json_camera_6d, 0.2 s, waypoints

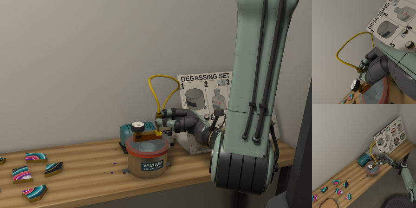R 18 47 997, -99 -6 12, 13 -35 93, 14, tips 18 34 148, 30 66 150, 6 67 149, -13 51 67. Camera 578, 3 -93 -36
{"arm": {"position": [0.018, 0.047, 0.997], "rotation": [0.014, -0.937, -0.350, 0.135, -0.345, 0.929], "gripper": 0.014, "thumb": [0.018, 0.034, 0.148], "index": [0.030, 0.066, 0.150], "middle": [0.006, 0.067, 0.149], "ring": [-0.013, 0.051, 0.067]}}

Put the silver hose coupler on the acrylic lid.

{"arm": {"position": [0.018, 0.050, 0.999], "rotation": [0.004, -0.935, -0.353, 0.133, -0.350, 0.927], "gripper": 0.000, "thumb": [0.022, 0.073, 0.133], "index": [0.026, 0.047, 0.142], "middle": [0.006, 0.050, 0.140], "ring": [-0.013, 0.051, 0.068]}}
